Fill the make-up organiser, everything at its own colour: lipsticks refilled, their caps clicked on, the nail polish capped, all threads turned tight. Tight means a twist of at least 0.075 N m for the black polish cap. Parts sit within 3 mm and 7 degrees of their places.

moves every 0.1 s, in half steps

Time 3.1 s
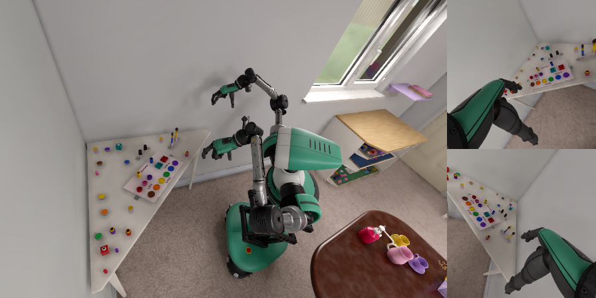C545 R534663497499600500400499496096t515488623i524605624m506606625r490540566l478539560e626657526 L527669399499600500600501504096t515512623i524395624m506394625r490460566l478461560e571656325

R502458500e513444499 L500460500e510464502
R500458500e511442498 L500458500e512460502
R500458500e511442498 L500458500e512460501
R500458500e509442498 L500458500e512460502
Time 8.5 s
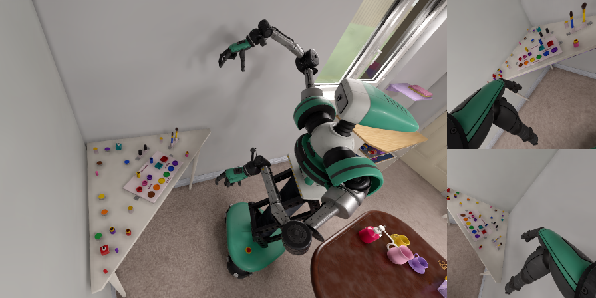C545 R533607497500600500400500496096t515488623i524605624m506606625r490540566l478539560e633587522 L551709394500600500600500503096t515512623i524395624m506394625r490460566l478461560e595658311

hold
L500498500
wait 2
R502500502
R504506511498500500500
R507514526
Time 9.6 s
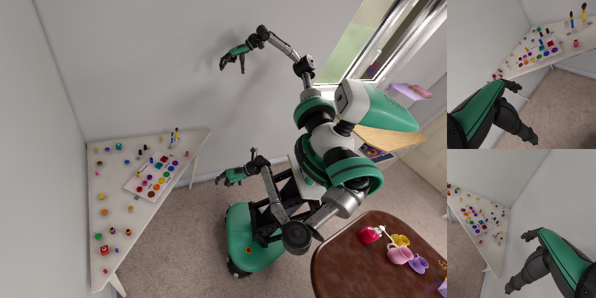C545 R536615508502600497400502496096t515488623i524605624m506606625r490540566l478539560e636596528 L551708394500600500600500503096t515512623i524395624m506394625r490460566l478461560e595658311

R520580551493492492500
R518594541491488492500e506584528
R513606525492484490500
R507614504492478490500
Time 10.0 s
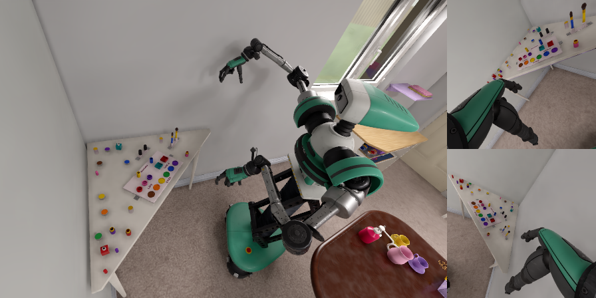C545 R540637516509599492402508485096t515488623i524605624m506606625r490540566l478539560e637614534 L551708394500600500600500503096t515512623i524395624m506394625r490460566l478461560e595658311

R501618478491472492500e476608507
R494618450491464492500e470608496
R489610424491458494500e458604485
R484598401492454498500e449602473
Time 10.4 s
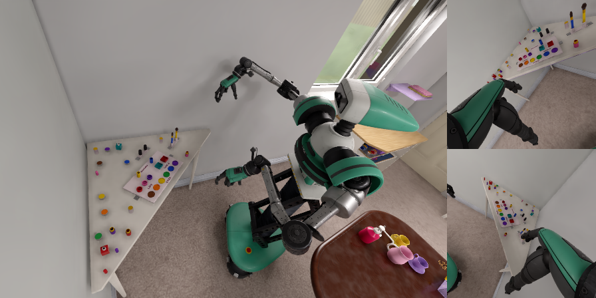C545 R538661504516598488410510458096t515488623i524605624m506606625r490540566l478539560e630637534 L551708394500600500600500503096t515512623i524395624m506394625r490460566l478461560e595658311

R482586380494452501500e439600461
R481566365495448505500e435586451
R484550355496446507500e432572445
R486534352498448512500e431560440
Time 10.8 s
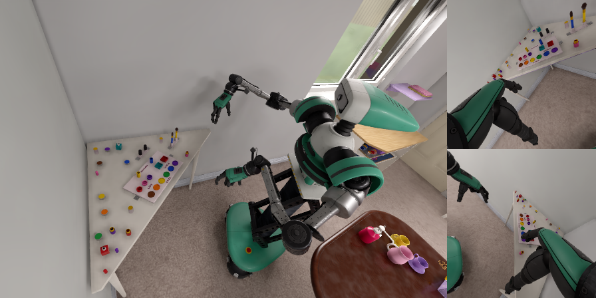C545 R534674476517598492432506427096t515488623i524605624m506606625r490540566l478539560e617656524 L551708394500600500600500503096t515512623i524395624m506394625r490460566l478461560e595658311

R492520355499450514500e434550437
R498508363501452515500e438538436
R504496374503456515500e443526439
R507492391501462515500e452518445
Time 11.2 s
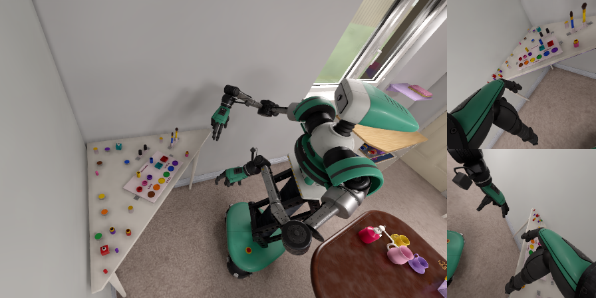C545 R534675448508600498460501408096t515488623i524605624m506606625r490540566l478539560e603664511 L551708394500600500600500503096t515512623i524395624m506394625r490460566l478461560e595658311

R509490410501468513500e463512453
R509490428502474511500e471506461
R507492448500482508500e480504471
R504496470499488506500
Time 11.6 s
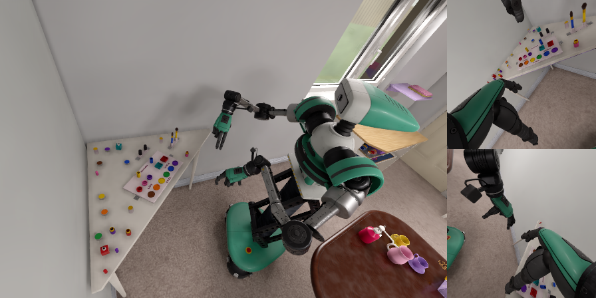C545 R535674434501600500476500403096t515488623i524605624m506606625r490540566l478539560e596666502 L551708394500600500600500503096t515512623i524395624m506394625r490460566l478461560e595657311

hold
hold
hold
hold
hold
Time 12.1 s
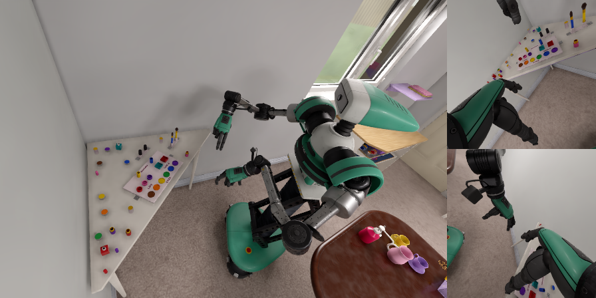C545 R535674434500600500478500403096t515488623i524605624m506606625r490540566l478539560e596666502 L551708394500600500600500503096t515512623i524395624m506394625r490460566l478461560e595658311

B502500500
B505500501
R500500500 B509500502
B513500502
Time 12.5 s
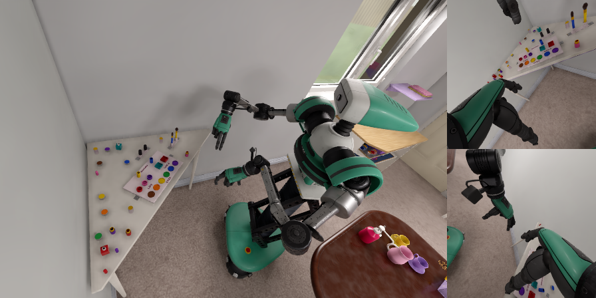C545 R534673434500600500478499403096t515488623i524605624m506606625r490540566l478539560e594666501 L550708394499600500600501504096t515512623i524395624m506394625r490460566l478461560e594658311

L498500500500500498500 B517499503
L498500500 B520499504
B523499504
B527500504
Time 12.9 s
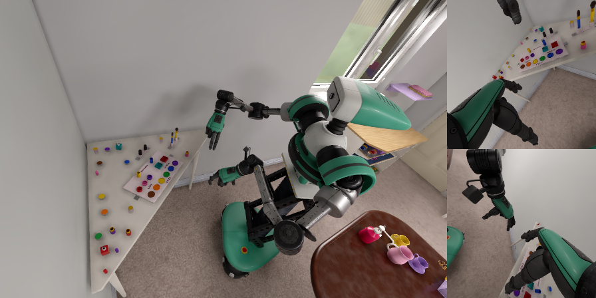C545 R525674432500600500479500402096t515488623i524605624m506606625r490540566l478539560e585666501 L542708393500600500600500505096t515512623i524395624m506394625r490460566l478461560e586658311

B530500505
B533499506
B535499507
B538499507
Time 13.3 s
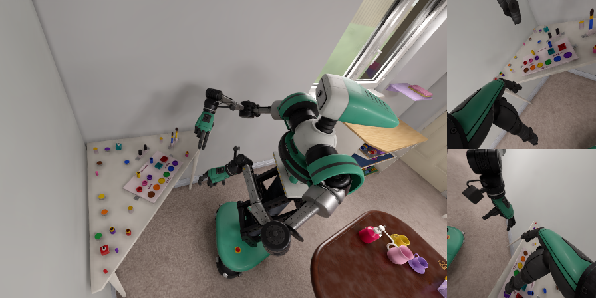C545 R513674430500600500480500402096t515488623i524605624m506606625r490540566l478539560e570666500 L530708391500600500600500506096t515512623i524395624m506394625r490460566l478461560e574658309

B540499507
B542499507
B543499508
B544499508
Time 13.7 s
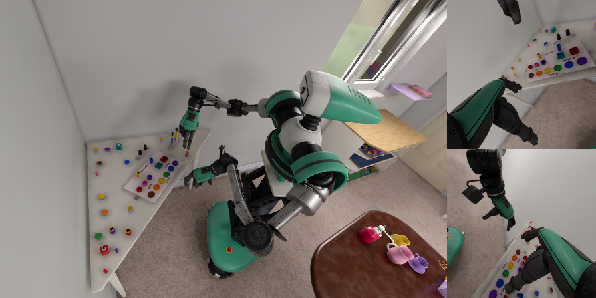C545 R495674427500600500482500402096t515488623i524605624m506606625r490540566l478539560e550666498 L513708389500600500600500508096t515512623i524395624m506394625r490460566l478461560e559658307

B544499508
B544499508
L500500500 B544499508
B545499508
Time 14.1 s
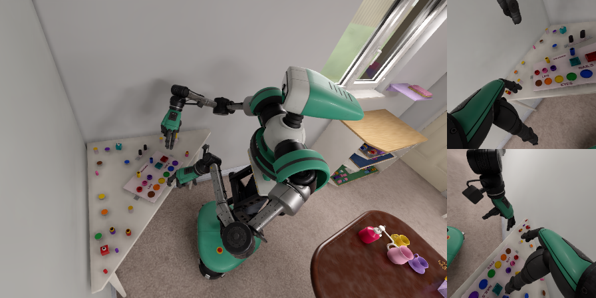C545 R474674423500600500485500401096t515488623i524605624m506606625r490540566l478539560e529666495 L493708384500600500599500511096t515512623i524395624m506394625r490460566l478461560e543658305

B544499507
B543499507
B541499507
B540499507
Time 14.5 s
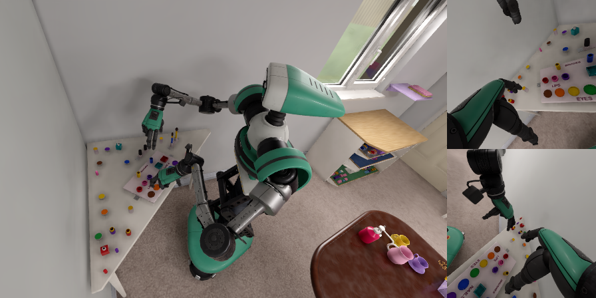C545 R455674418500600500487500401096t515488623i524605624m506606625r490540566l478539560e509666492 L475709381500600500599500513096t515512623i524395624m506394625r490460566l478461560e527658302

B537499507
B535500506
B532500506
B530499505
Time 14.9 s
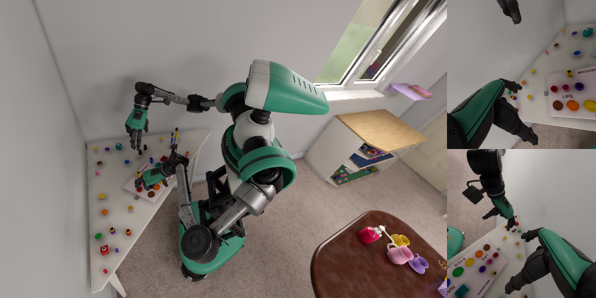C545 R440674415500600500489500401096t515488623i524605624m506606625r490540566l478539560e493666489 L460708377500600500599500515096t515512623i524395624m506394625r490460566l478461560e514658300

B527499505
B523499504
B519500504
B516500503
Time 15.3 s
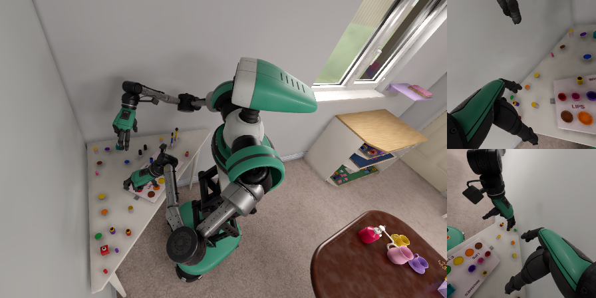C545 R429674412500600500490500400096t515488623i524605624m506606625r490540566l478539560e482666487 L450709375501600500599499516096t515512623i524395624m506394625r490460566l478461560e505658298

B513500502
B509499501
hold
hold
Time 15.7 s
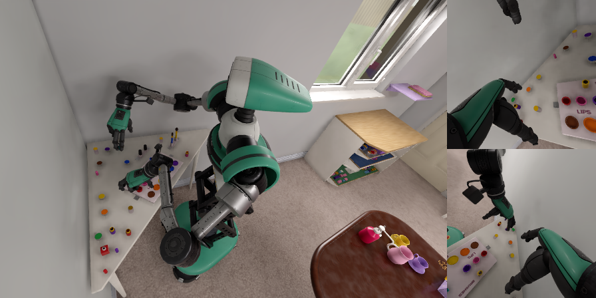C545 R425674411500600500490500400096t515488623i524605624m506606625r490540566l478539560e477666486 L447709374501600500599499517096t515512623i524395624m506394625r490460566l478461560e501658297

hold
hold
hold
hold
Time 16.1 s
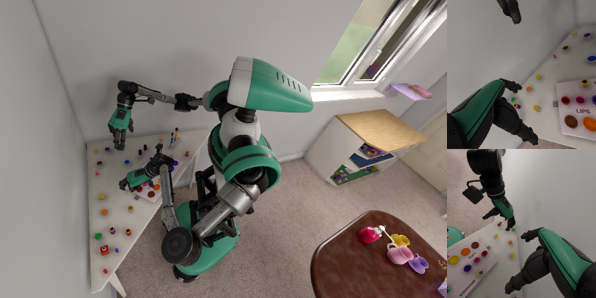C545 R426673411500600500490500400096t515488623i524605624m506606625r490540566l478539560e477666486 L447708374500600500599500517096t515512623i524395624m506394625r490460566l478461560e502658297

hold
hold
hold
hold
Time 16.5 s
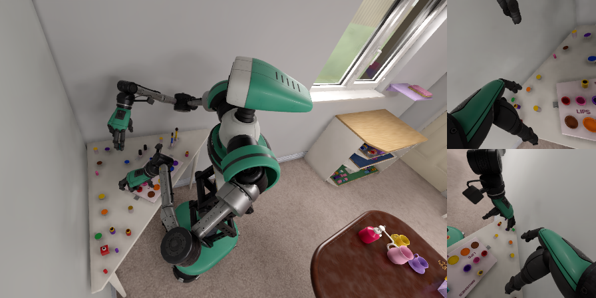C545 R426674411500600500490500400096t515488623i524605624m506606625r490540566l478539560e477666486 L447708374500600500599500517096t515512623i524395624m506394625r490460566l478461560e501658297

hold
R497516504t500503501i500494501m500497500 L499508496500498500500t500497501i500506501m500503500
R496536507500498500500t500508501i500489501m500492500 L500514490t500492501i500511501m500508500
R493562513500496500500t500512501i500486501m500488500 L499520485500496500500t500488501i500514501m500512500
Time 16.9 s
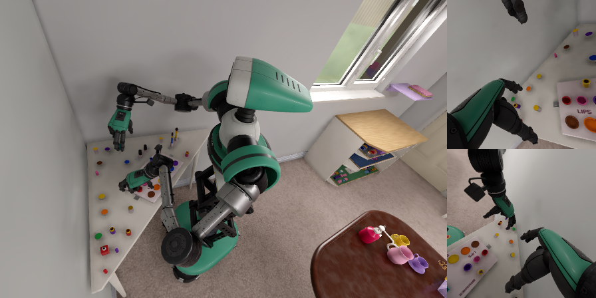C545 R426676411500600500491500400096t515489623i524602625m506605625r490540566l478539560e479667487 L447709373500600500598500517096t515511623i524398625m506395625r490460566l478461560e502658297

R492582519500496500500t500512501i500488500m500488500 L499522484500496500500t500488501i500512500m500512500
R489596522500494500500t500512500i500489500m500488500 L498528479500494500500t500488500i500511500m500512500
R489600522500494500500t500512500i500489500m500488500 L497534475500492502500t500488500i500511500m500512500
R489600524500494500500t500511500i500489500m500488500 L498540471500492502500t500489500i500512500m500512500
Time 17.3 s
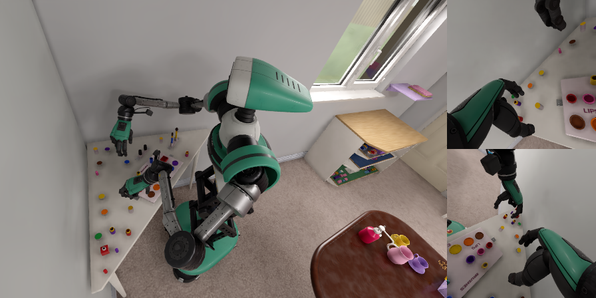C545 R423696416500600499495500400065t515506625i524584626m506588625r490540566l478539560e484672489 L447716369500600500598500522065t515494625i524416626m506412625r490460566l478461560e505660295

R489600524500494500500t500512500i500490500m500488500 L496540469500492502500t500488500i500512500m500512500
R486600526500494502500t500509500i500495500m500495500 L497540465500490500500t500490500i500505500m500512500
R486600528500494502500t500503500i500497500m500495500 L498540463500490500500t500490500i500506500m500505500
R483598531502492500500t500503500m500497500 L498538461500488502500t500497500i500503500m500505500e515500489
